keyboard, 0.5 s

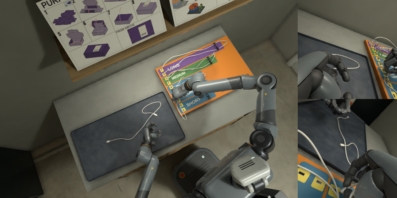R 105 1466 444, -8 100 -1, -95 -8 -29, 0, tips 16 34 107, 24 50 109, 6 45 63, -14 42 57. L -18 1425 243, 73 53 44, 61 -19 -77, 10, tips 17 -28 107, 26 -64 109, 6 -44 75, -13 -40 67. Base. Camera 1508, -5 96 29, 100 5 0

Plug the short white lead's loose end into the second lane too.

R> a1 f3 s1 i1 e2
